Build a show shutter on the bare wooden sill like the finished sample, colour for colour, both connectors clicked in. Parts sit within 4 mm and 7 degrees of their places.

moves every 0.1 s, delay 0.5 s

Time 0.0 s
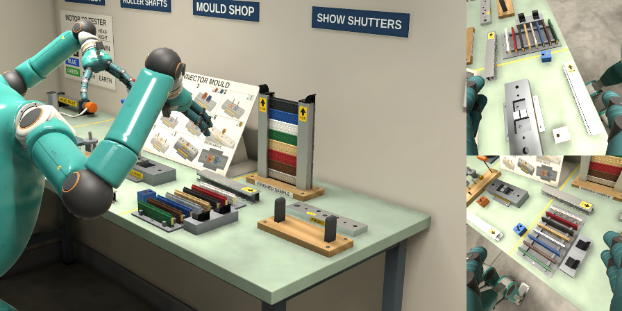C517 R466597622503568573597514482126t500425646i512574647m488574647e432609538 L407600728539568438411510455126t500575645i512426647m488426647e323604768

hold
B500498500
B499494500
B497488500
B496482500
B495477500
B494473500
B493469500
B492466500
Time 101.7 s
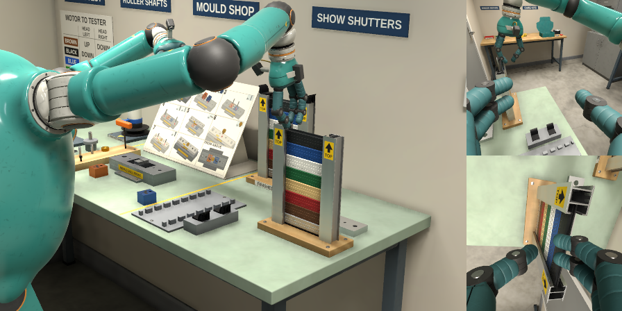C517 R525594612517598515548479585021t500481645i512519646m488519646e487547534 L466570673539520410408507462070t500544646i512457647m488457647e379590705

R476537523492472500500
R479539525491473502500e520517533
R482540526491474503500e520520538
R486541526492475504500e517521540
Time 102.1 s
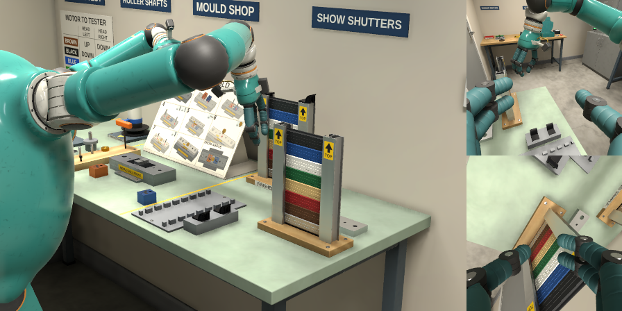C517 R509606617520597517508481598029t500476645i512522646m488523646e487548534 L466571673539520410408506462070t500544646i512457647m488457647e379590705

R489545525492476505500
R493541522493478506500
R495544516493481506500
R498537509496488504500
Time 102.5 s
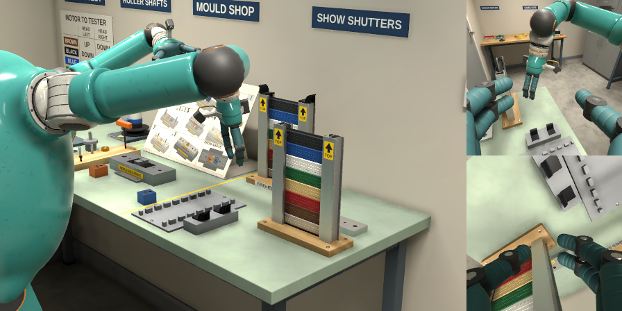C517 R499622627513598512468493594029t500476645i512522646m488523646e496556548 L466570673539520410408507462070t500544646i512457647m488457647e379590705

R499529504
R500521500500499500500
R500515499
R500507500
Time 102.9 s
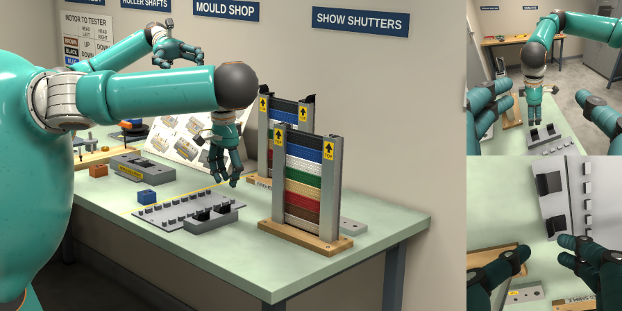C517 R494638636503600503440499580029t500476645i512522646m488523646e500564561 L466570673539520410408507462070t500544646i512457647m488457647e379590705

R500503500
R500500500
hold
hold
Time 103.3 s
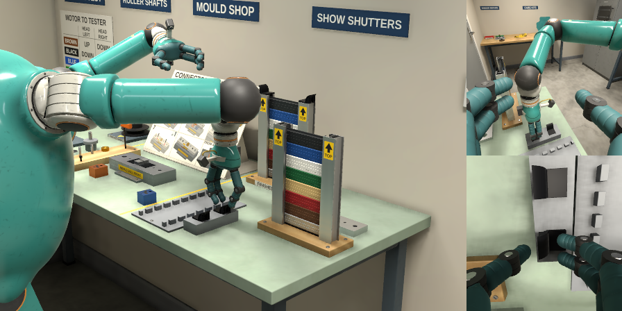C517 R494653638499600499431500573029t500476645i512522646m488523646e501572567 L466570673539520410408506462070t500544646i512457647m488457647e379590705

hold
R500501500t500504500i500496500m500496500
R500502500500501500500
R500503499i500496500m500496500
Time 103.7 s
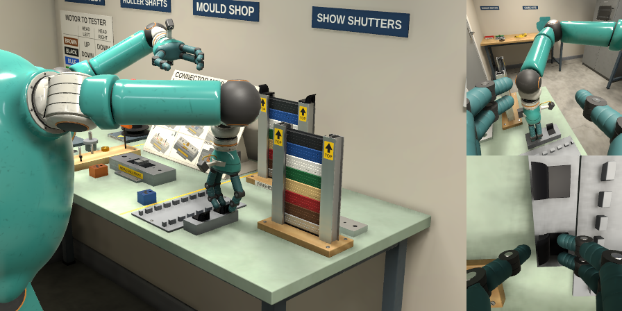C517 R494654638499600500431500573029t500476645i512522646m488523646e501573567 L466571673539520410408506462070t500544646i512457647m488457647e379590705

Rt500504500i500496500m500496500
R500501500i500496500m500496500
Rt500504500i500496500m500496500
Rt500504500i500496500m500496500
Ri500496500m500496500
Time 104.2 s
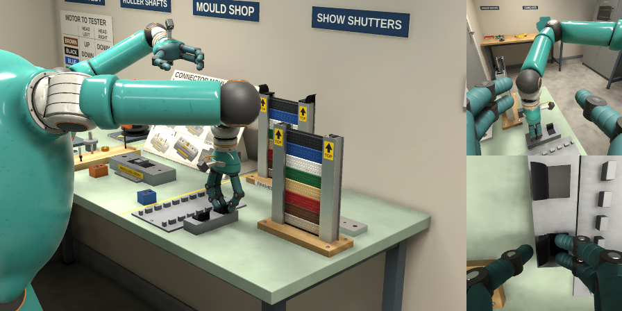C517 R494655638499600500432500573022t500480645i512519646m488519646e501573567 L466571673539520410408506462070t500544646i512457647m488457647e379590705

Rt500504500i500496500m500496500
Rt500499500i500496500m500496500
R500498500i500496500m500501500
R500496500t500505498i500497499m500497499
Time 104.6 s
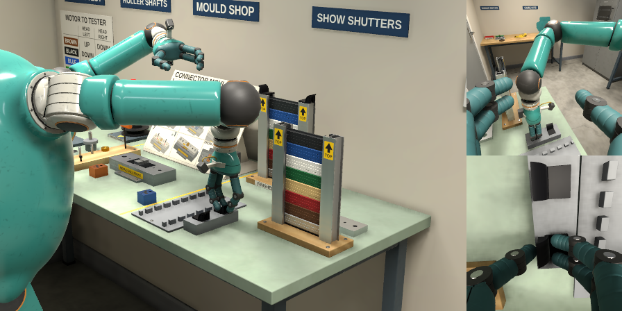C517 R494655638499600500432500573013t500484645i512514646m488515646e501573567 L466571673539520410408506462070t500544646i512457647m488457647e379590705

R500492500t500517493i500491495m500490495
R500487500t500524488i500483491m500482492
R500483500t500523488i500481490m500481491
R500481499i500480490m500481491
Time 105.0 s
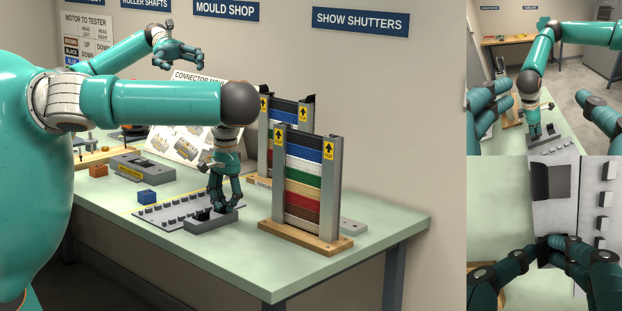C517 R494655638499600500432500573010t500484645i512511647m488512647e501573567 L466571673539520410408506462070t500544646i512457647m488457647e379590705

R501476499500500499500m500481491
R501470498501500498500
R504461494503500496500
R508454490504500494500
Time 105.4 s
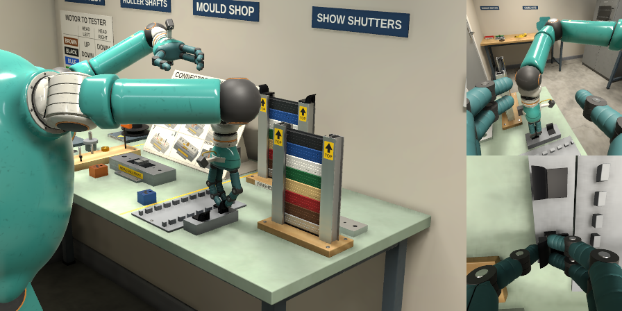C517 R493649638499600500432500573005t500489644i512511646m488511646e501571566 L466571673539520410408506462070t500544646i512457647m488457647e379590705

R513451486504500492500e492473476
R516453483504500492500
R519455480503500493500
R523456479503500494500
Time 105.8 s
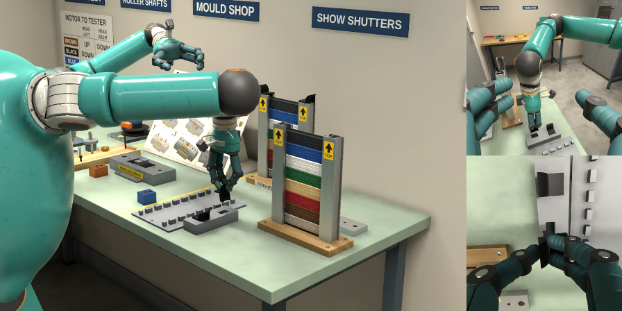C517 R495636637503600502432500573005t500489644i512511646m488511646e500565562 L466571673539520410408506462070t500544646i512457647m488457647e379590705

R526460478502500495500
R529462477501500496500
R532465476500500497500
R534467476
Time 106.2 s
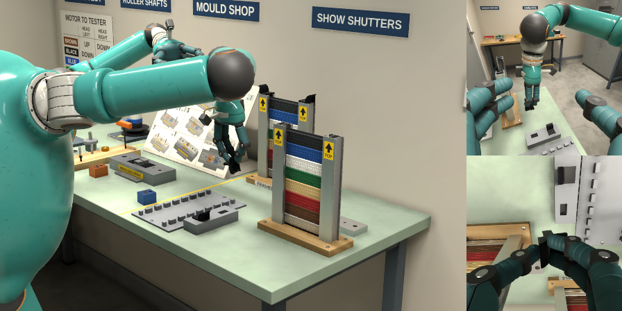C517 R500618631513599508432503574005t500489644i512511646m488511646e497556554 L466571673539520410408506462070t500544646i512457647m488457647e379590705

R537470476499501499500
R540473476498501499500
R542479477497500500500
R545483478497500502500
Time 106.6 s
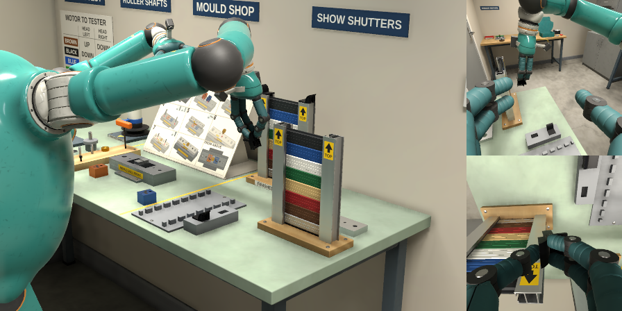C517 R514599620520597511433506574005t500489644i512511646m488511646e491549540 L466571673539520410408506462070t500544646i512457647m488457647e379590705

R547489480497500502500
R546495483496500502500
R538502487496501502500e509502522
R526506492497501502500
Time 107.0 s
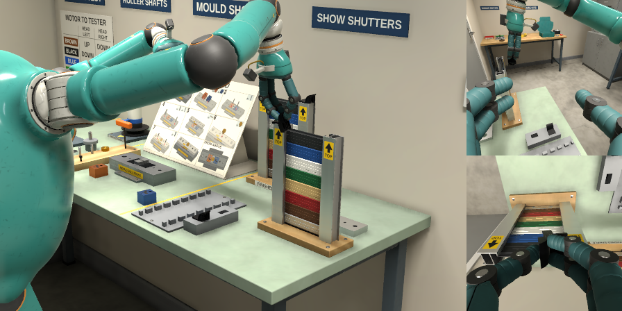C517 R529588611521597509433507574005t500489644i512511646m488511646e489548538 L466571673539520410408506462070t500544646i512457647m488457647e379590705

R513504497
R504502499
hold
R500501500500500499500
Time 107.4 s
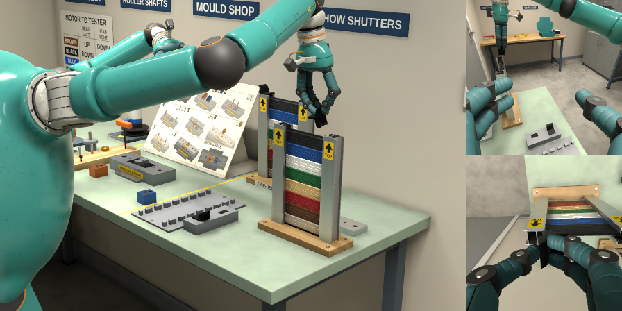C517 R549584603516599504433508573005t500489644i512511646m488511646e493550545 L466571673539520410408506462070t500544646i512457647m488457647e379590705

hold
hold
R500503500499501498500t500520489m500480490
R500506500498502497500
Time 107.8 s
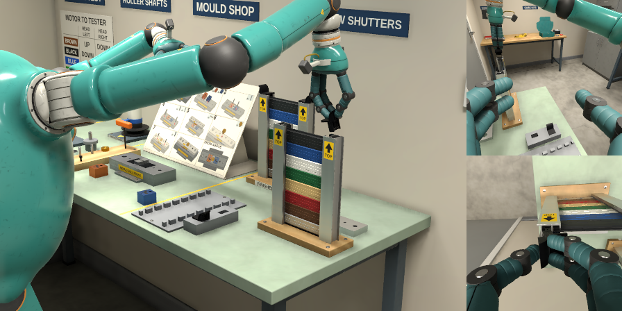C517 R554585601515599503433508574005t500489644i512511646m488511646e495550549 L466571673539520410408506462070t500544646i512457647m488457647e379590705

R500507500
R500505501
R498503501
R497502500
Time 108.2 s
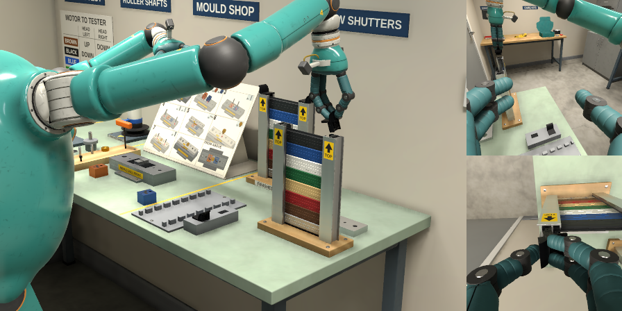C517 R554586602516599502433509574005t500489644i512511646m488511646e494550549 L466571673539520410408506462070t500544646i512457647m488457647e379590705

R499502499500500502500
R503503499501500505500
R505504500503499508500
R505504499503499509500
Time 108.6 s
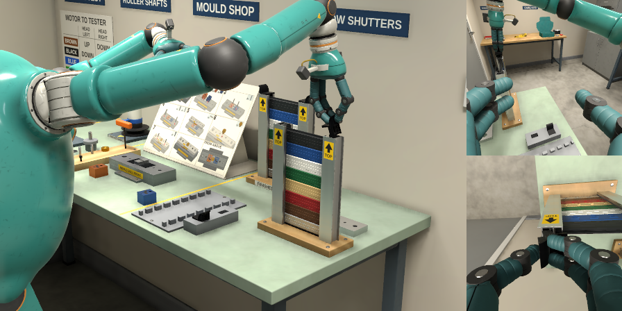C517 R553588602518598500434512575005t500489644i512511646m488511646e494550548 L466571673539520410408506462070t500544646i512457647m488457647e379590705

R503503499502499506500
hold
hold
R500500500
